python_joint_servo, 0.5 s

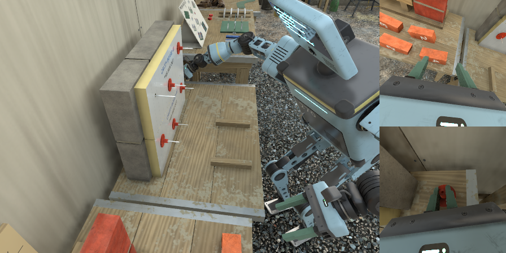R joints -20 86 25 63 -24 17 -63, 469 -803 51, 77 -21 -60, -26 -96 0, 15. L joints 74 72 -17 120 -102 67 14, 555 348 288, 72 -34 -61, -42 -91 1, 68. Torso joints 283. Base. Camera 863 558 862, -25 -72 -65, -93 36 -4
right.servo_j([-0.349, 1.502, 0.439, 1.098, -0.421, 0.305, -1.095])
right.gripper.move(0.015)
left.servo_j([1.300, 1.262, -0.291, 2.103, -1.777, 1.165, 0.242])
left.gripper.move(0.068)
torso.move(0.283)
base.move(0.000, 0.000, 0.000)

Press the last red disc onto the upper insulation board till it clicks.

right.servo_j([-0.590, 1.422, 0.803, 1.207, -0.832, 0.324, -0.782])
right.gripper.move(0.000)
left.servo_j([1.300, 1.261, -0.292, 2.103, -1.778, 1.166, 0.242])
